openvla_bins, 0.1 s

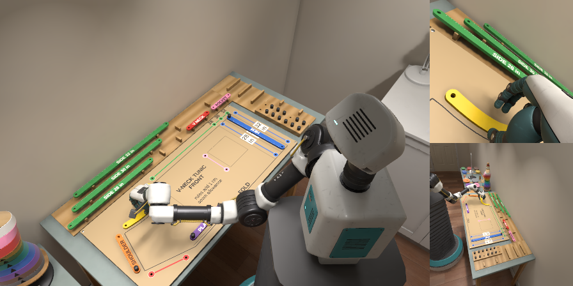R -277 247 1390, -3 65 76, -75 -52 41, 31, tips 15 23 125, 23 69 125, 6 70 125, -10 41 64, -21 39 58. Base. Camera 1248, 0 -66 -75

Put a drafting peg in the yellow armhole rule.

137 121 126 128 133 132 82 128 128 128 128 128 128 128 128 128 128 127 129 128 128 128 128 128 128
